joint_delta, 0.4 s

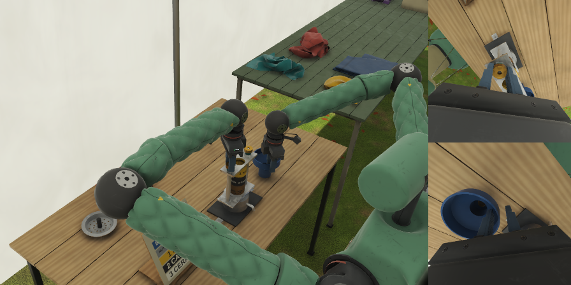R joints 121 56 -124 125 -81 75 5, 623 -262 92, 0 -1 -100, -85 53 -1, 26. L joints 115 29 -99 114 -69 84 -39, 626 -20 233, 0 0 -100, 85 -53 0, 27. Torso joints 453. Base. Camera -121 862 1169, 55 -59 -59, -71 -70 4

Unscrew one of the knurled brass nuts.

R522504514497528523481503 L499500500500499500495511 T502 B500500500
